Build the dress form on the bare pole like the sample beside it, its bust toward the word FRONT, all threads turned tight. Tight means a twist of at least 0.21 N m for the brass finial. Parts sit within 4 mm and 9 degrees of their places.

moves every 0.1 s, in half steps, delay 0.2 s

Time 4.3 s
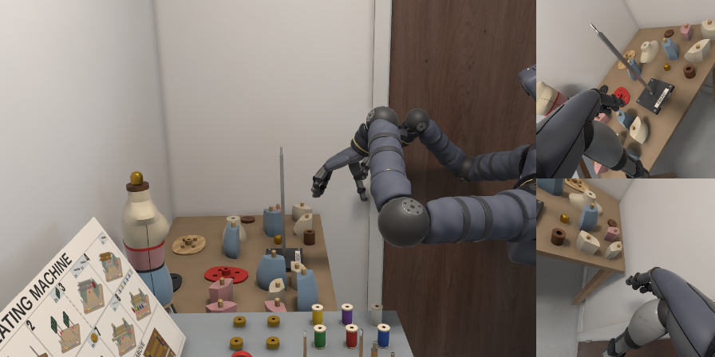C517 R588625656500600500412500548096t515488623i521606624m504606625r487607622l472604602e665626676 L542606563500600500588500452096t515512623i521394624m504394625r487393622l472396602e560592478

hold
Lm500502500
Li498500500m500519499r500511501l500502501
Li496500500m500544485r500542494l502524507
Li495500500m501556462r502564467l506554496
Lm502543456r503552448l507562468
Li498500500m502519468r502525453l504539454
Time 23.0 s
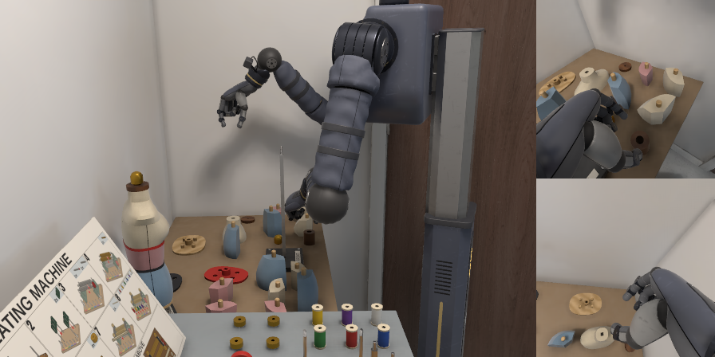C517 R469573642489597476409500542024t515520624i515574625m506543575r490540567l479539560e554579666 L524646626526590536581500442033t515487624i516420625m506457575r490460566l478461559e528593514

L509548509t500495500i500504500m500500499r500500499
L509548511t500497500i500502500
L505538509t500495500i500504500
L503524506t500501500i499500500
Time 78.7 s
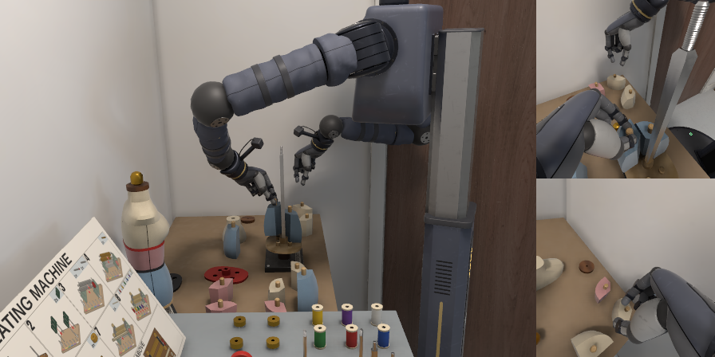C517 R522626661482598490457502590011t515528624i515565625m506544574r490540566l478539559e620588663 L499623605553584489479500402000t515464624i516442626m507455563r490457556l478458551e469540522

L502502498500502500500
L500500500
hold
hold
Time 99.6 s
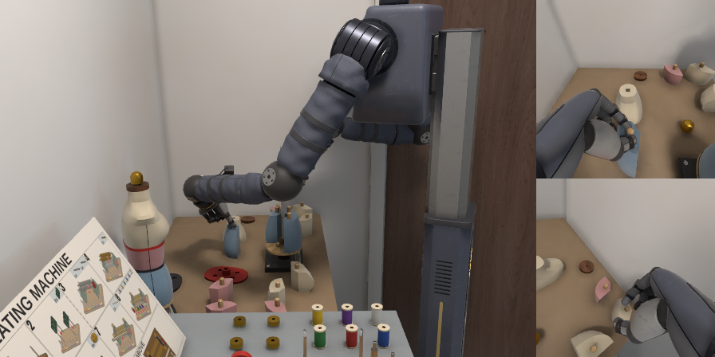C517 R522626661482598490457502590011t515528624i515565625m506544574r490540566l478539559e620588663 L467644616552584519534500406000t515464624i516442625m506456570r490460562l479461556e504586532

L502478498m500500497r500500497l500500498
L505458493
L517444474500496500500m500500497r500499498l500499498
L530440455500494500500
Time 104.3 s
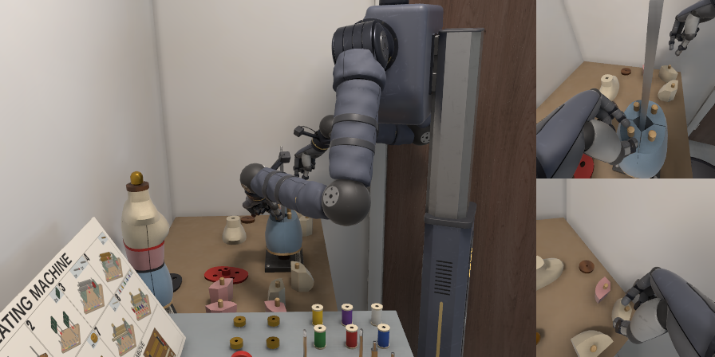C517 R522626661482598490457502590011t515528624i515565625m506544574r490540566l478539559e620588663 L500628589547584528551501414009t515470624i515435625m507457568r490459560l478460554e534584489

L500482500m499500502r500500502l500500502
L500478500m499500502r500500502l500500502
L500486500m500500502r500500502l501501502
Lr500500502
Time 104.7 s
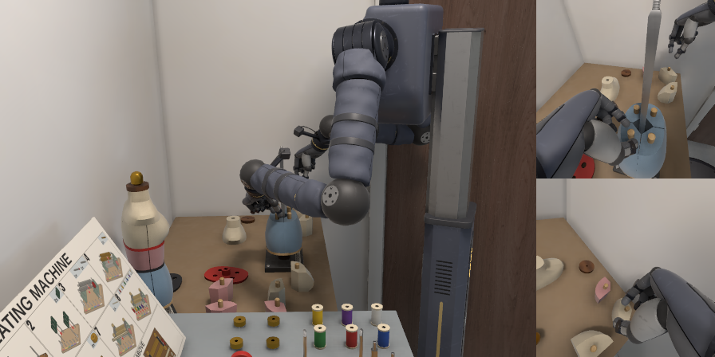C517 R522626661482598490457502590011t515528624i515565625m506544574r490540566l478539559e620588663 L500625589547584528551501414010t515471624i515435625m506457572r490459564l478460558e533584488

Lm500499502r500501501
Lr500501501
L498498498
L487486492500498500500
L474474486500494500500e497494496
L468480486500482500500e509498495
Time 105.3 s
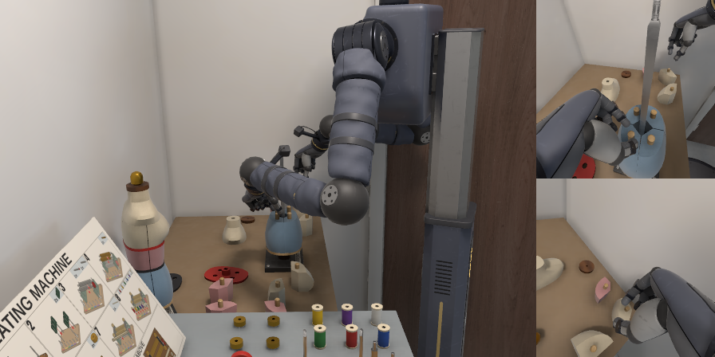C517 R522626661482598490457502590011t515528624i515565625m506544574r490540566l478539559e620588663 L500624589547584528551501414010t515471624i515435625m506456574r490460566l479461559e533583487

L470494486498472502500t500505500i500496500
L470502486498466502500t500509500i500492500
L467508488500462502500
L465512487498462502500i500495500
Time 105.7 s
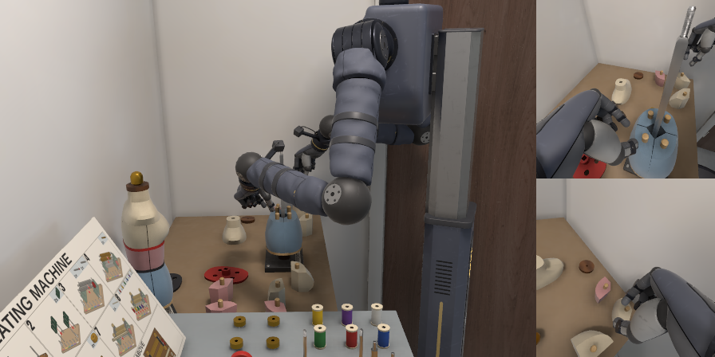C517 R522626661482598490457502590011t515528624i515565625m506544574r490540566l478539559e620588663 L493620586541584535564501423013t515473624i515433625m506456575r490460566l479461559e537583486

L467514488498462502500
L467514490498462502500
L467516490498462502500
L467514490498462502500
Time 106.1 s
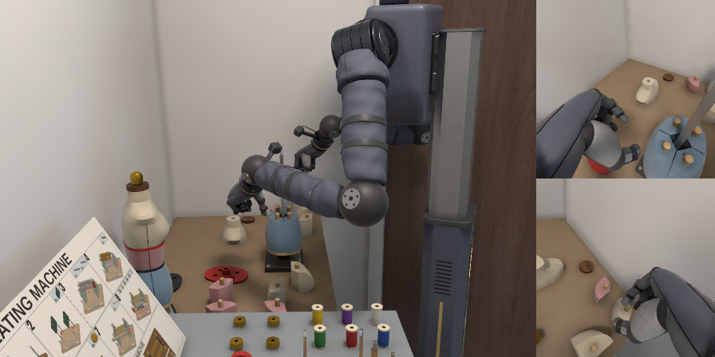C517 R522626661482598490457502590011t515528624i515565625m506544574r490540566l478539559e620588663 L485623583529585544583501445023t515480624i515427625m506456575r490460566l479461559e546586490

L467514488498462502500
L467514490498462502500
L467516490498462500500
L467516490496462499500e528514552
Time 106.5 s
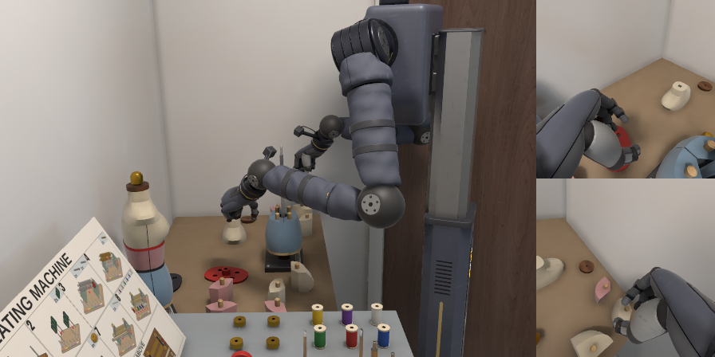C517 R522626661482598490457502590011t515528624i515565625m506544574r490540566l478539559e620588663 L477626581514586549596501471023t515480624i515427625m506456575r490460566l479461559e556591500

L467514490496462499500e511510536
L467514492498462500500e504508531
L467514492498462502500e500510530
L467514492498462502500e496510532
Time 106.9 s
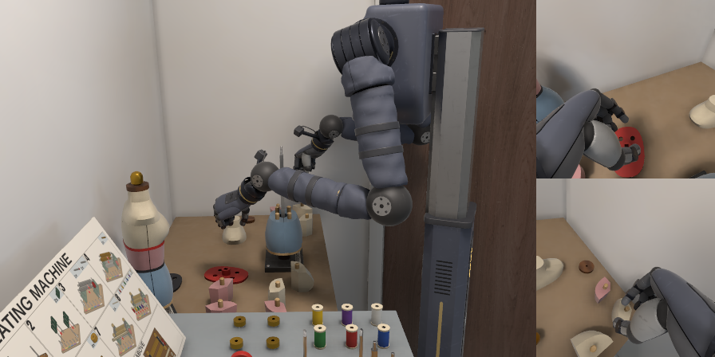C517 R522626661482598490457502590011t515528624i515565625m506544574r490540566l478539559e620588663 L469630579500587550600500500023t515480624i515427625m506456575r490460566l479461559e560594509

L467514492496462499500e490508531
L467514492496462499500e484508532
L465514489498462500500e480508530
L467514492498462500500e474508527
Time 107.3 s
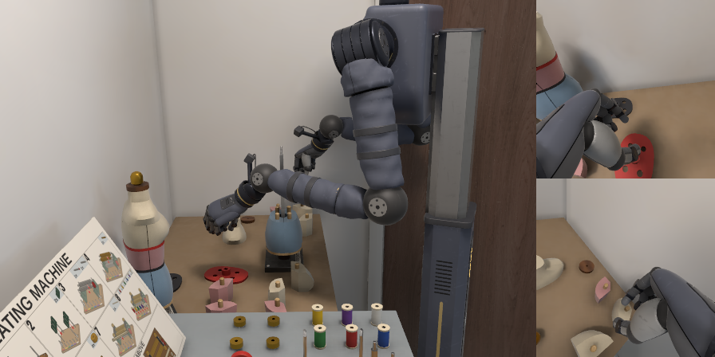C517 R522626661482598490457502590011t515528624i515565625m506544574r490540566l478539559e620588663 L461633577486588546596500528023t515480624i515427625m506456575r490460566l479461559e557595516

L467514492498462498500e467506524
L465514491498462498500e459506523
L465514491498462500500e455504520
L465514491498462500500e449502520
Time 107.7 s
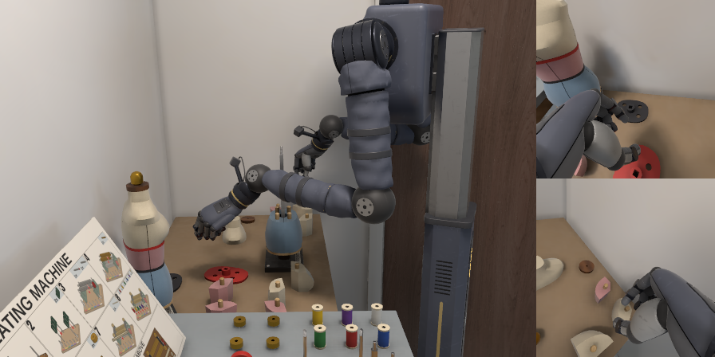C517 R522626661482598490457502590011t515528624i515565625m506544574r490540566l478539559e620588663 L453636575475588539584500554023t515480624i515427625m506456575r490460566l479461559e550597521

L465514491498462498500e443500521
L467516494498462498500e439498520
L467516494498462498500e437494522
L465516493498462498500e436492524
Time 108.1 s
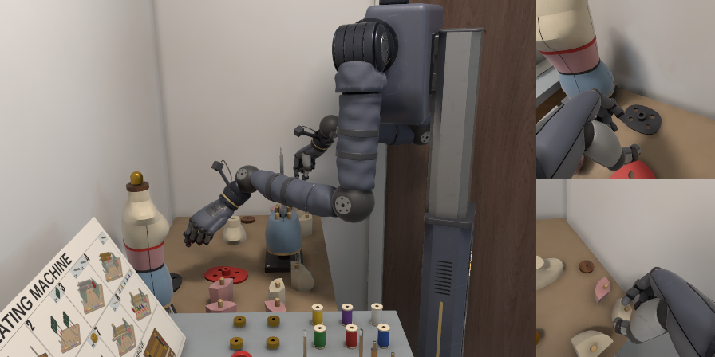C517 R522626661482598490457502590011t515528624i515565625m506544574r490540566l478539559e620588663 L445639572465589529565500576023t515480624i515427625m506456575r490460566l479461559e538597526

L467516494500462498500e434488526
L467518494500462498500e434484528
L467520492498462498500e435480534
L467522492499462496500e443480547
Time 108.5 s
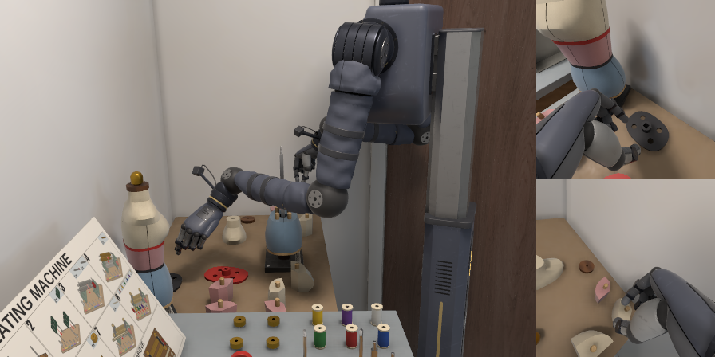C517 R522626661482598490457502590011t515528624i515565625m506544574r490540566l478539559e620588663 L437643571459590518540500592023t515480624i515427625m506456575r490460566l479461559e524594531

L469522494501462496500e454478557
L476522499500468498500
L486520500500474498500
L494514501500484500500
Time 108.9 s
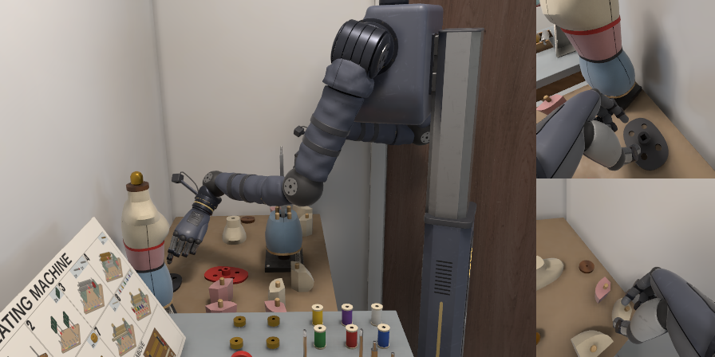C517 R522626661482598490457502590011t515528624i515565625m506544574r490540566l478539559e620588663 L430648568458590505512500599023t515480624i515427625m506456575r490460566l479461559e513590543

hold
hold
hold
L494520499
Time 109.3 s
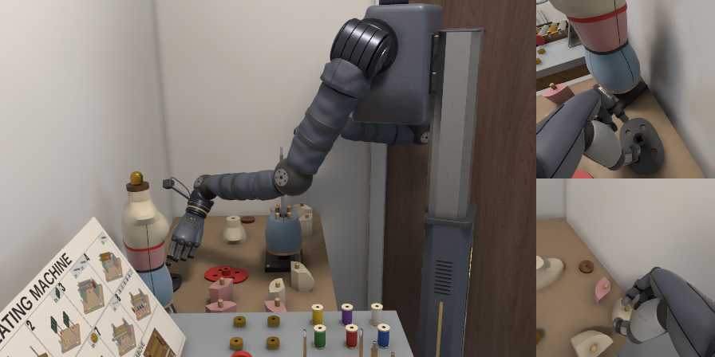C517 R522626661482598490457502590011t515528624i515565625m506544574r490540566l478539559e620588663 L428651569457590501502500600023t515480624i515427625m506456575r490460566l479461559e511588546

L488540498i500501500
L486548500t500495500i500505499m500500499r500500499
L486548500t500498500i500502500r499500500
L490536501t500495499i500505499r500500499
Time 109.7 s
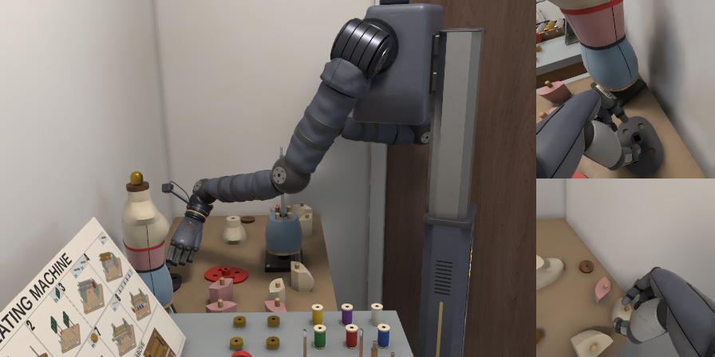C517 R522626661482598490457502590011t515528624i515565625m506544574r490540566l478539559e620588663 L427656568457591501503500600023t515480624i515427625m506456575r490460566l479461559e508586550

L494524499t500501500i500499500r500500501
Lm500500501
L500502500
hold
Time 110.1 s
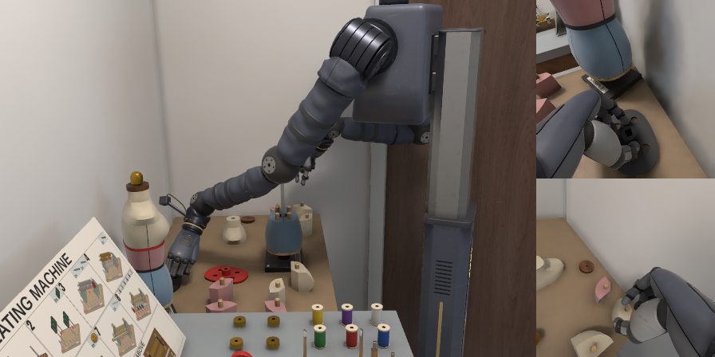C517 R522626661482598490457502590011t515528624i515565625m506544574r490540566l478539559e620588663 L425664568457590501503500600018t515476624i515430625m506456574r490460566l479461559e504582555

Lt500497500i500503500
Lt500496500
hold
Lt500497500i500503500
Lt500497500i500503500
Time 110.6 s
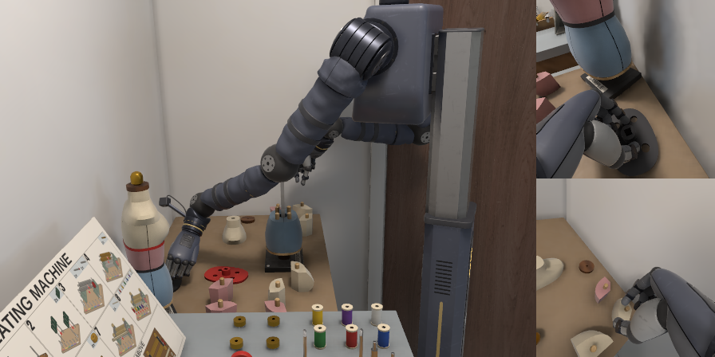C517 R522626661482598490457502590011t515528624i515565625m506544574r490540566l478539559e620588663 L425664568457590501503500600016t515475624i516431625m506456575r490460567l479461559e504582555

hold
Lt500497500i500503500
Lt500497500i500503500
Lt500499500i500503500
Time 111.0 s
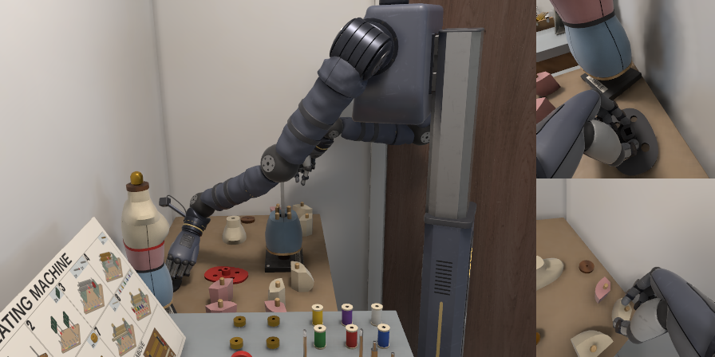C517 R522626661482598490457502590011t515528624i515565625m506544574r490540566l478539559e620588663 L425664568457590501503500600011t515472624i516435625m506456575r490460567l479461559e504582555

Lt500498500i500502500r500500499
Lt500494498i500506498m500500498r500500498l500500498
Lt500494499i500505499m500500497r500500497
Lt500493499i500506499m500500497r500500497l501500497
Li501506499m500500497r500500497
Lt501493498i501507498m500500497r500500497l501499497
Lm500500497r500500497
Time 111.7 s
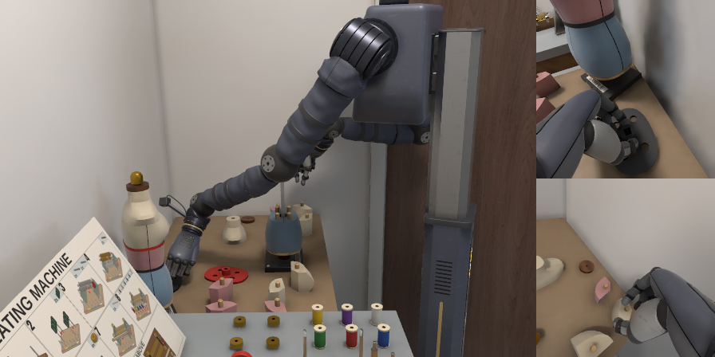C517 R522626661482598490457502590011t515528624i515565625m506544574r490540566l478539559e620588663 L425663568457590501503500600009t515470624i515436626m506456571r490460563l479461557e504582555

Lt501492498i501508498m500500497r500500497l500500498
L500496500m500500497r500500497l500500498
L502474500t500491498m500500497r500499498
L504452501500502500500m500500497r500499498l500499498
L510448501500512500500i501509498m500500497
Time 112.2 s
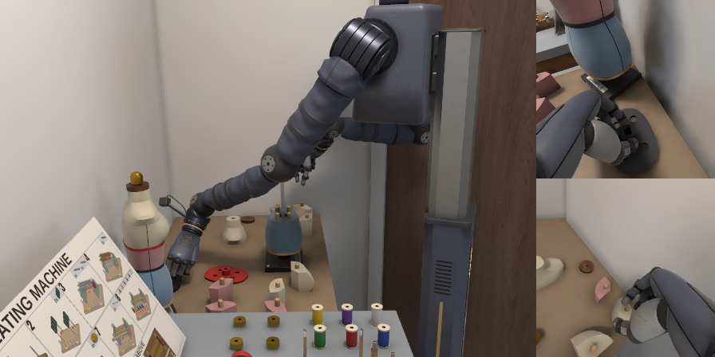C517 R522626661482598490457502590011t515528624i515565625m506544574r490540566l478539559e620588663 L425663568458591501503500600009t515470624i515436625m507456567r490460559l479460553e505583553

L514452500500522500500t501490498i501511497r499499498
L520456501500530500500t502488497i502512496m500499498l500499499
L524454501500536500500t501487497i502513496e538524426
L530456502500538500500t501485496i502514496r500498499l500499499e529516417
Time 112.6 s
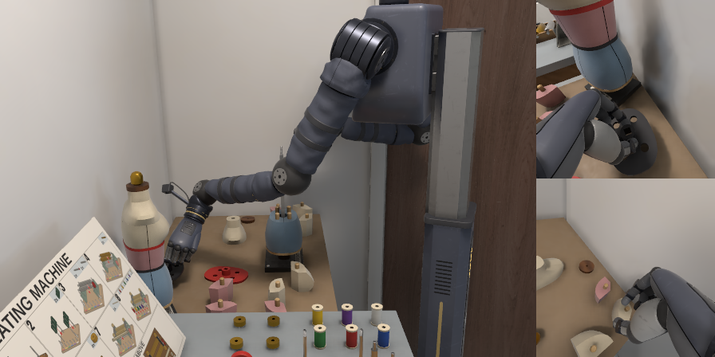C517 R522626661482598490457502590011t515528624i515565625m506544574r490540566l478539559e620588663 L427652569458591506514500599009t515470624i515436626m507456564r490459557l479459552e514590542

L534458504500540500500e526510421
L536460505500538500500e527506429
L533458506500538500500t502486496
L533458506502538500500
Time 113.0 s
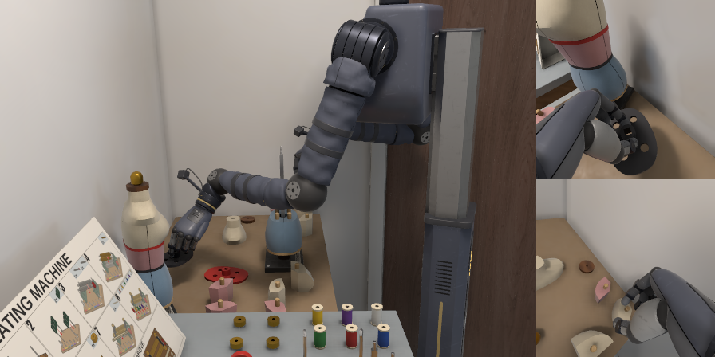C517 R522626661482598490457502590011t515528624i515565625m506544574r490540566l478539559e620588663 L435642570462591518542500591009t515469624i515436626m507455563r490457556l478458551e520593525

L534458504502538500500
L532458502500538500500
L532460504500538500500
L532460504500538500500e498478435
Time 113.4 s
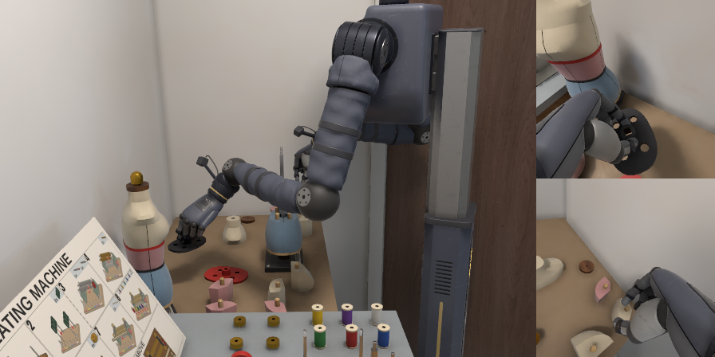C517 R522626661482598490457502590011t515528624i515565625m506544574r490540566l478539559e620588663 L442633571469591528566500575009t515469624i515436626m507455563r490457556l478458551e524591511

L532458504500538500500
L534460504500538500500
L531458506502538500500
L531458506502538500500
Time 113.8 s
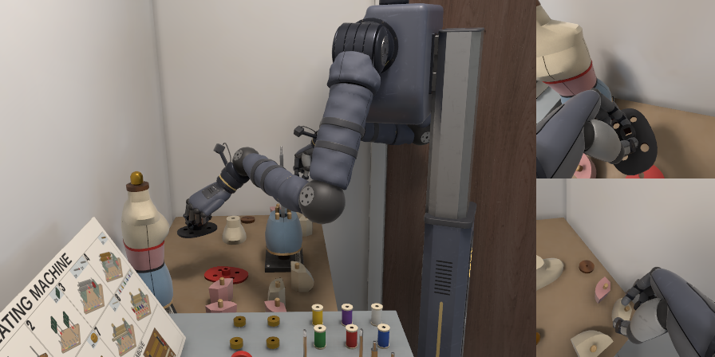C517 R522626661482598490457502590011t515528624i515565625m506544574r490540566l478539559e620588663 L450624573478591535585500552009t515469624i515436626m507455563r490457556l478458551e524586498

L532458504500538500500
L534460504500538500500e479456447
L531460506500538500500
L531458506500538498500
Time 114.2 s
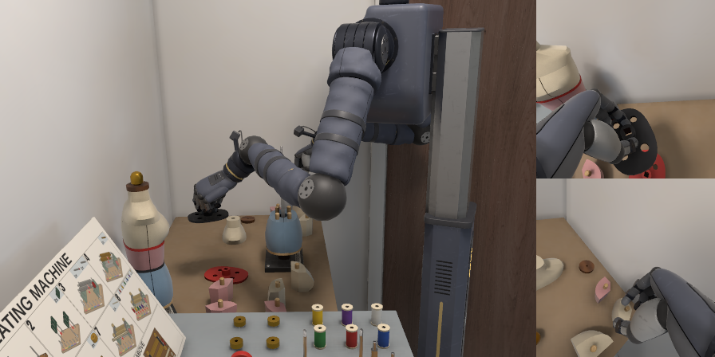C517 R522626661482598490457502590011t515528624i515565625m506544574r490540566l478539559e620588663 L458615574489591541597500526009t515469624i515436626m507455563r490457556l478458551e521578486

L531456506500538498500
L531458506500538500500
L531460506502538500500
L531458506502538500500
